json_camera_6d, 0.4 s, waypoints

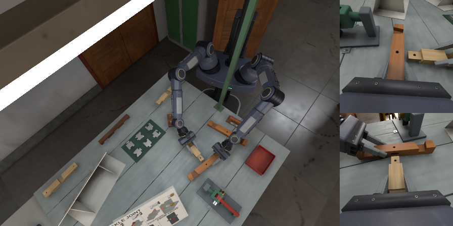R 164 250 1234, 51 83 24, -80 56 -21, 40. L 272 313 1193, -57 72 39, -59 -69 41, 40. Base. Camera 1251, -8 -45 -89
{"right": {"position": [0.164, 0.250, 1.234], "rotation": [0.309, 0.085, -0.947, -0.804, 0.556, -0.213], "gripper": 0.040}, "left": {"position": [0.272, 0.313, 1.193], "rotation": [-0.571, -0.003, -0.821, -0.592, -0.692, 0.414], "gripper": 0.040}, "base": [0.000, 0.000, 0.000]}

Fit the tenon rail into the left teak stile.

{"right": {"position": [0.168, 0.257, 1.235], "rotation": [0.310, 0.086, -0.947, -0.804, 0.556, -0.213], "gripper": 0.000}, "left": {"position": [0.272, 0.315, 1.197], "rotation": [-0.566, -0.002, -0.825, -0.592, -0.695, 0.408], "gripper": 0.000}, "base": [0.000, 0.000, 0.000]}
